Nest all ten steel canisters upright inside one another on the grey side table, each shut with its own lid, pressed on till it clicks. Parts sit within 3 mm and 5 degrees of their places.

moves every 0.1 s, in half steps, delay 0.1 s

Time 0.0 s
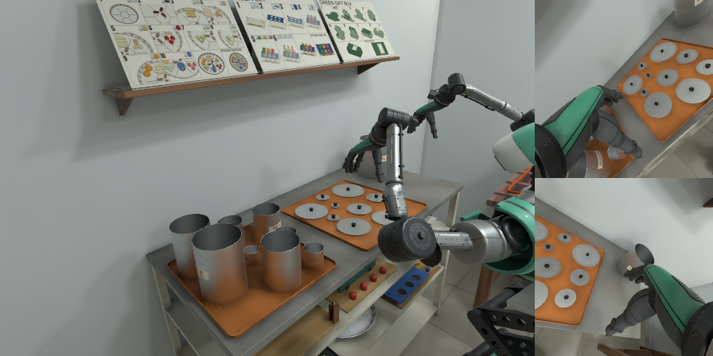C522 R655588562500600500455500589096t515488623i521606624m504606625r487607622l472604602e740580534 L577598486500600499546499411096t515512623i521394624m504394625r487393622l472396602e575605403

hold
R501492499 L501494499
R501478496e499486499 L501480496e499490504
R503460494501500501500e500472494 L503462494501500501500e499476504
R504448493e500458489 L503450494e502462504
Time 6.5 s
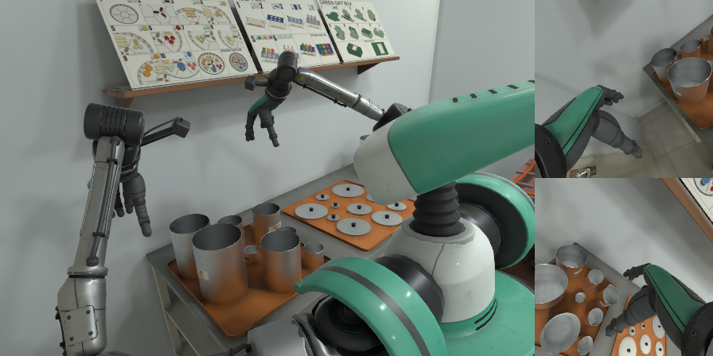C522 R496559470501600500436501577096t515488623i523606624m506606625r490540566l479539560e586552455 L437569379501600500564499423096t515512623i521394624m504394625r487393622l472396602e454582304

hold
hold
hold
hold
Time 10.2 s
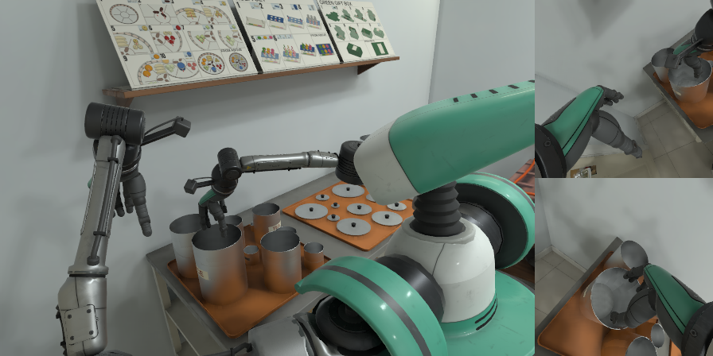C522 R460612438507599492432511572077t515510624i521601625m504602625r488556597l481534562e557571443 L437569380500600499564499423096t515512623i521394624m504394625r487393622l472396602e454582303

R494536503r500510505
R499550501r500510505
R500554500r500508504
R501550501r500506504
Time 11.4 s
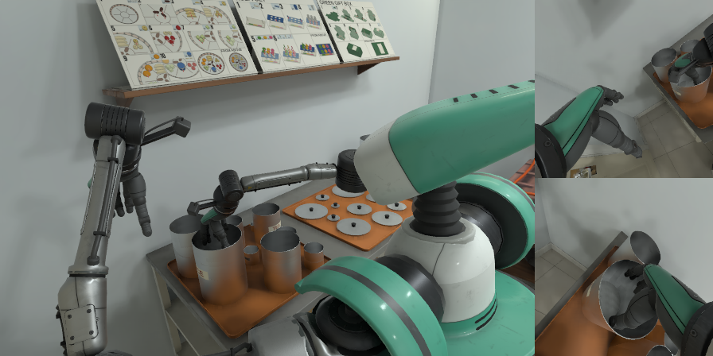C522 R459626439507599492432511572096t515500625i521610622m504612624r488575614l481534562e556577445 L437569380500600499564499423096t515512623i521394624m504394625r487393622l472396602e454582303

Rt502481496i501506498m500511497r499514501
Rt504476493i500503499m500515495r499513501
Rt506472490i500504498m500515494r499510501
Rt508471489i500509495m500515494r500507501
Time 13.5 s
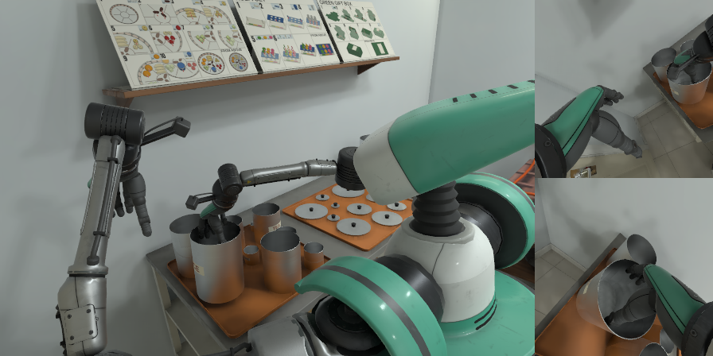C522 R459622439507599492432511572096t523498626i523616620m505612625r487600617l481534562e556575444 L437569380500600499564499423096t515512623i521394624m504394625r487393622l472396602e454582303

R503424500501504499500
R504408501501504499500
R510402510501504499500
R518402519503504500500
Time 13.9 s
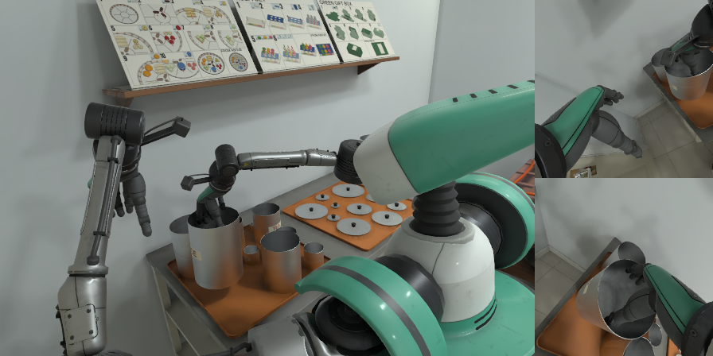C522 R459607439508599492434511574096t523498626i523616620m505612626r487600617l481534562e555568441 L437569380500600499564499423096t515512623i521394624m504394625r487393622l472396602e454582303

R528408534501506501500
R536416547500506500500
R545430558501504499500
R551440566501504499500
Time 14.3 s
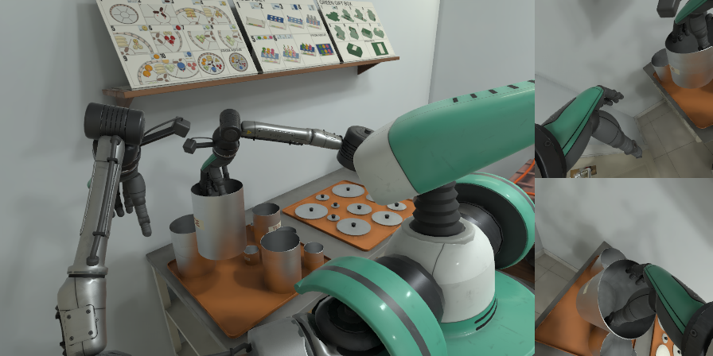C522 R465588446508599493437511577096t523498626i523616620m505612626r487600617l481534562e559560441 L437569380500600499564499423096t515512623i521394624m504394625r487393622l472396602e454582303

R555450570501506499500
R558456573501506499500
R560458574501504499500
R557460574501504499500
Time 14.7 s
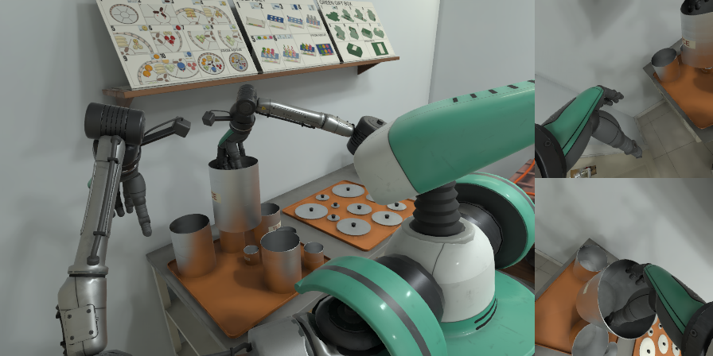C522 R476577461508599493440511579096t523498626i523616620m505612626r487600617l481534562e567556446 L437569380500600499564499423096t515512623i521394624m504394625r487393622l472396602e454582303

R557460574503506500500
R557460574503506500500
R557464571501506499500
R552472564
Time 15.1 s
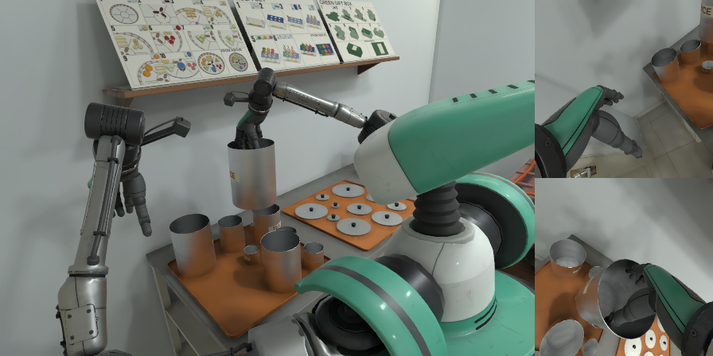C522 R489568478508599494443510581096t523498626i523616620m505612626r487600617l481534562e575554450 L437569380500600499564499423096t515512623i521394624m504394625r487393622l472396602e454582303

R542484552500504500500
R528496537
R515500519
R504500504503500500500
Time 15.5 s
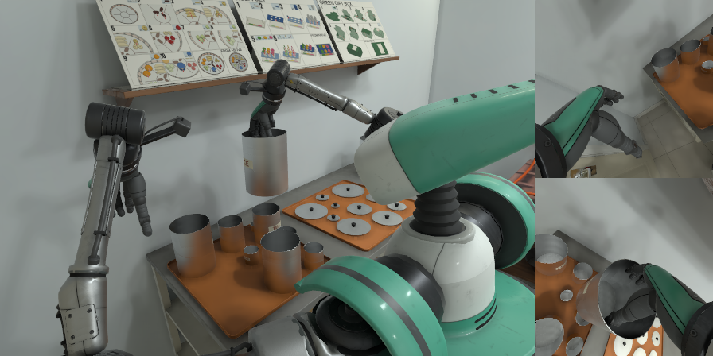C522 R498566490509599493445511583096t523498626i523616620m505612626r487600617l481534562e580554453 L437569380500600499564499423096t515512623i521394624m504394625r487393622l472396602e454582303

hold
hold
hold
hold
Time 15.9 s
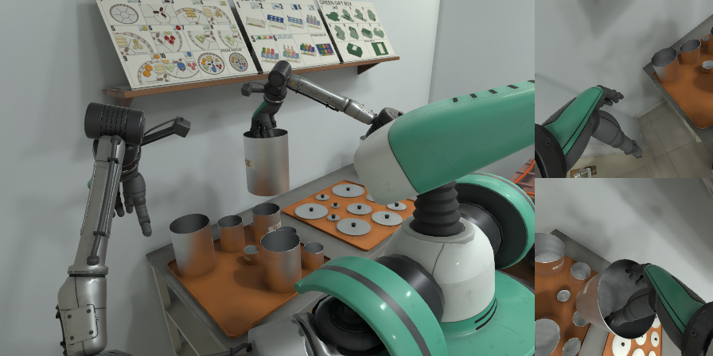C522 R498566490509599494445510583096t523498626i523616620m505612626r487600617l481534562e581554453 L437569380500600499564499423096t515512623i521394624m504394625r487393622l472396602e454582303

R501494499
hold
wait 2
B500499500
B501495500
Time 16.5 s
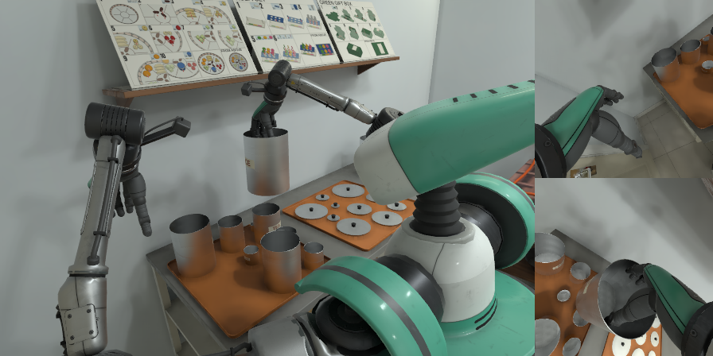C522 R498566490509599494445510583096t523498626i523616620m505612626r487600617l481534562e581554453 L437569380500600499564499423096t515512623i521394624m504394625r487393622l472396602e454582303

B502488500
R504498501 B503482500
B503476500
B504470500
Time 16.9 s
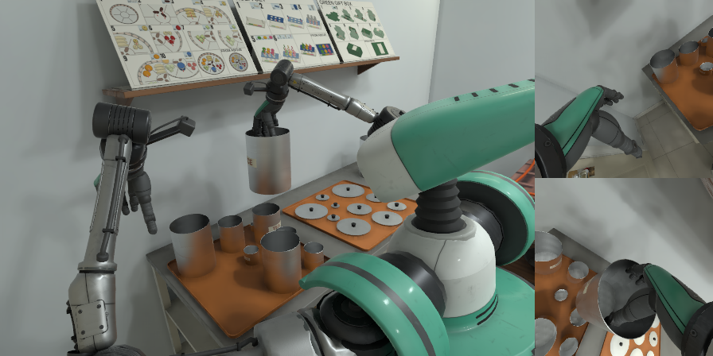C522 R501566493509599494445510583096t523498626i523616620m505612626r487600617l481534562e584554457 L440569383501600500564499423096t515512623i521394624m504394625r487393622l472396602e457582307

B505464500
B506459500
B507454500
B508449500
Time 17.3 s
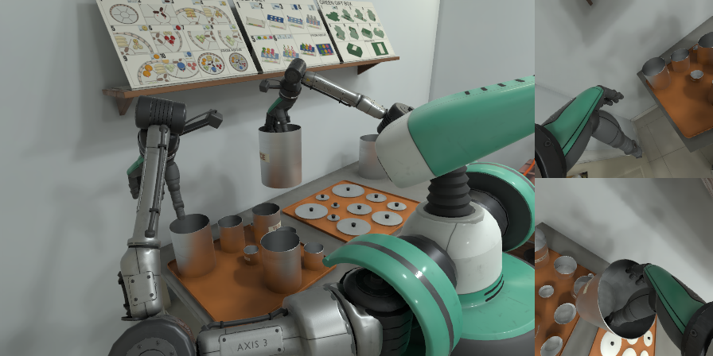C522 R511566505509599494445510583096t523498626i523616620m505612626r487600617l481534562e594554468 L450569394501600500564499423096t515512623i521394624m504394625r487393622l472396602e467582318

B508445500
B509441500
B509437500
B509435500
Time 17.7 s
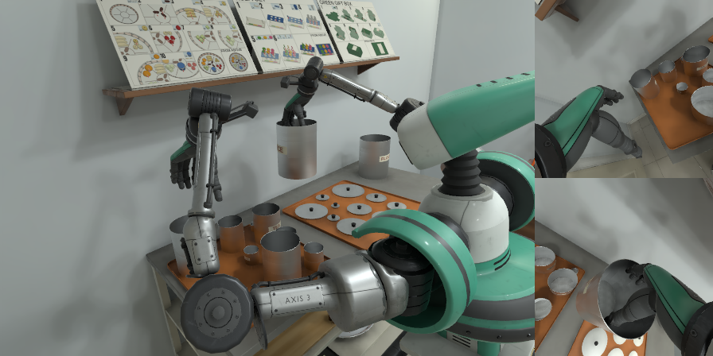C522 R527566523509599494445510583096t523498626i523616620m505612626r487600617l481534562e610554486 L466569413501600499564499423096t515512623i521394624m504394625r487393622l472396602e483582336

B510433500
B511430500
B511428500
B510428500
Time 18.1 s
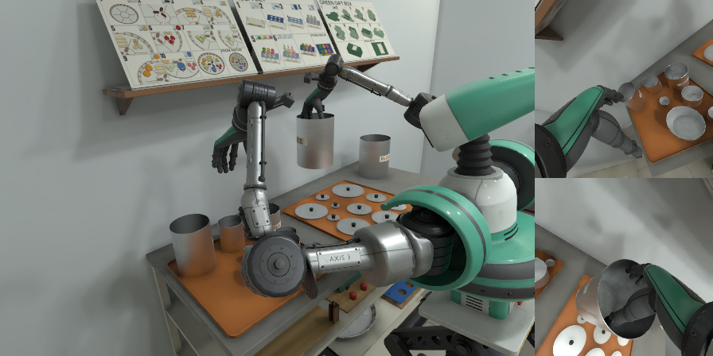C522 R547566546509599494445510583096t523498626i523616620m505612626r487600617l481534562e630554509 L486569435500600500564499423096t515512623i521394624m504394625r487393622l472396602e503582359

B510428500
B510428500
B511429500
B511431500
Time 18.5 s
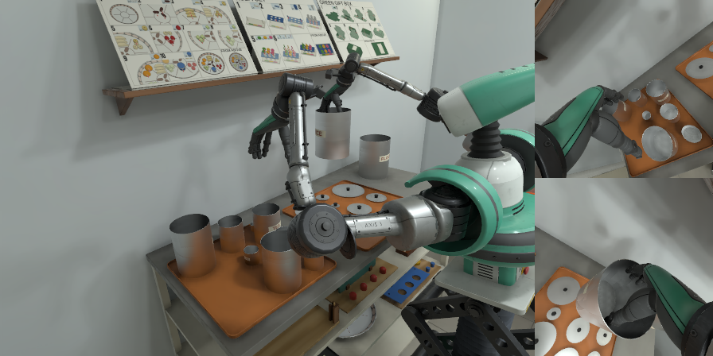C522 R569566570509599494445510583096t523498626i523616620m505612626r487600617l481534562e651554533 L508569459500600499564499423096t515512623i521394624m504394625r487393622l472396602e524582383

B510433500
B509435500
B509437500
B509441500
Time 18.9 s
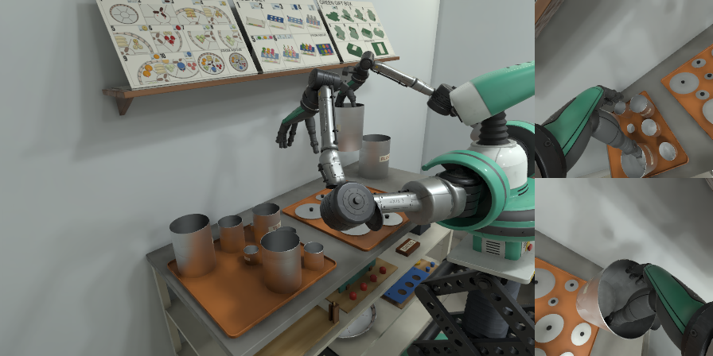C522 R588566593509599494445510583096t523498626i523616620m505612626r487600617l481534562e671554555 L527569482500600499564499423096t515512623i521394624m504394625r487393622l472396602e544582405

B508445500
B507450500
B507454500
B506459500
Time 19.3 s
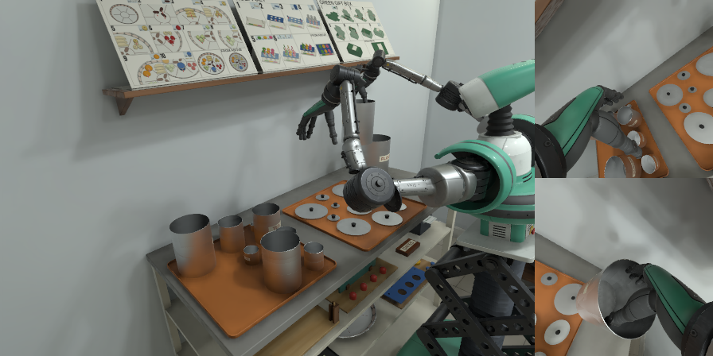C522 R605566611509599494445510583096t523498626i523616620m505612626r487600617l481534562e687554574 L544569501500600499564499423096t515512623i521394624m504394625r487393622l472396602e560582424

B505465500
B504471500
B504476500
B503482500
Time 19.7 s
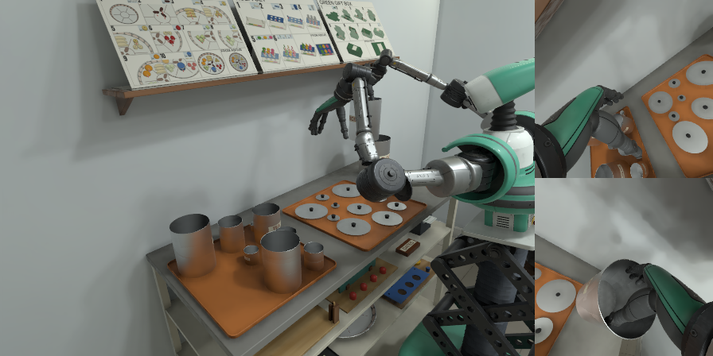C522 R616566623509599494445510583096t523498626i523616620m505612626r487600617l481534562e698554586 L555568513500600499564499423096t515512623i521394624m504394625r487393622l472396602e571582436

B502489500
B501495500
hold
hold
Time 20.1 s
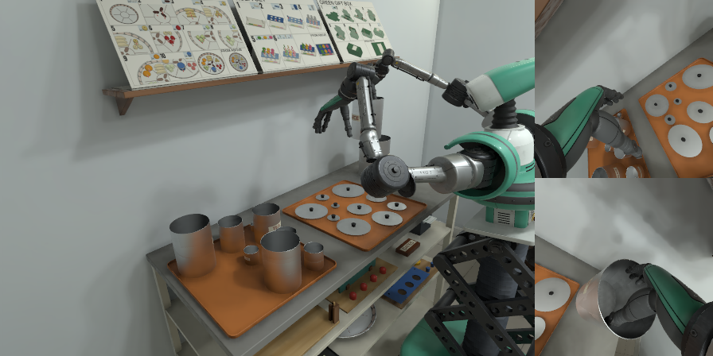C522 R619566627509599494445510583096t523498626i523616620m505612626r487600617l481534562e701554590 L558569517500600499564499423096t515512623i521394624m504394625r487393622l472396602e574582440

hold
hold
hold
hold
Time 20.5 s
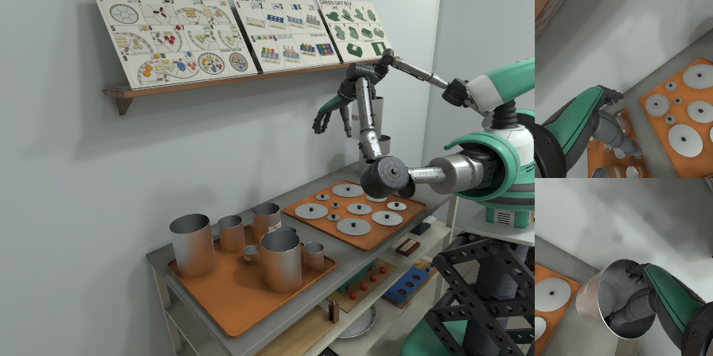C522 R619566627509599494445510583096t523498626i523616620m505612626r487600617l481534562e701554590 L558569516500600499564499423096t515512623i521394624m504394625r487393622l472396602e574582440

hold
R515498516500502500500
R531498537
R546502556501504499500
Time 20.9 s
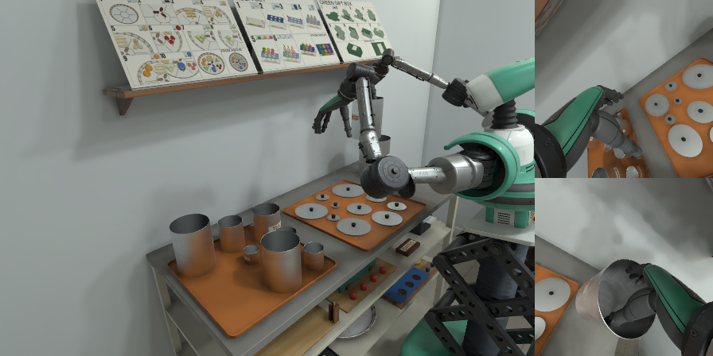C522 R620566628509599494446510583096t523498626i523616620m505612626r487600617l481534562e702554590 L558569516500600499564499423096t515512623i521394624m504394625r487393622l472396602e574582440

R555502567501506499500
R557504571501506499500
R552506564503506500500
R539512547
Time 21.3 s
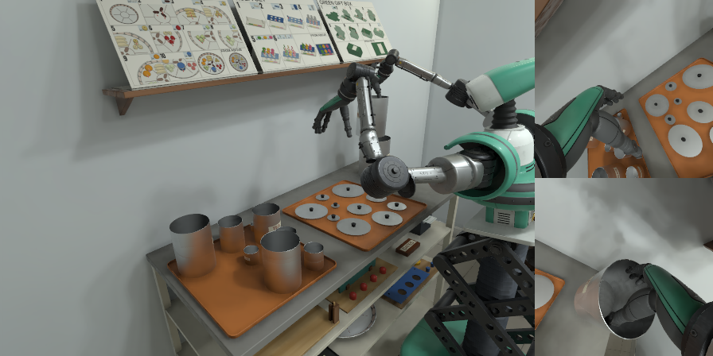C522 R631567642510599494449510585096t523498626i523616620m505612626r487600617l481534562e708555593 L558569516500600499564499423096t515512623i521394624m504394625r487393622l472396602e574582440

R522516526501502499500
R510510510500502500500
hold
hold
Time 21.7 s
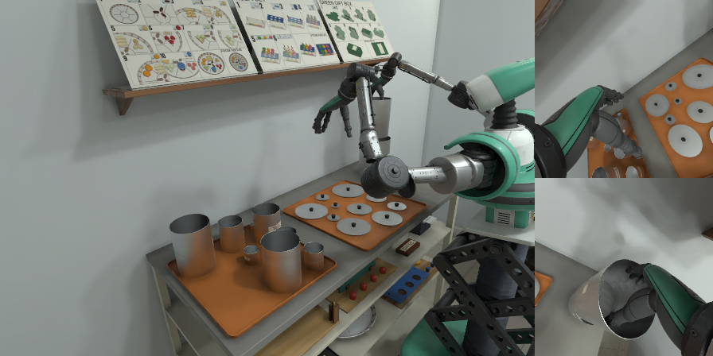C522 R637571650510599494451510587096t523498626i523616620m505612626r487600617l481534562e711558596 L558569516500600499564499423096t515512623i521394624m504394625r487393622l472396602e574582440

hold
R509504502
R517512508
R514524508
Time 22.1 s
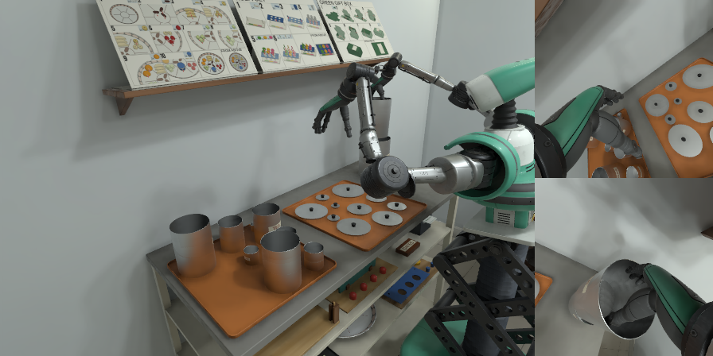C522 R637571650509599494451510587096t523498626i523616620m505612626r487600617l481534562e712558596 L558569516500600499564499423096t515512623i521394624m504394625r487393622l472396602e574582440

R504532501501500499500
R498546496
R495558493503500497500
R496566496503500497500
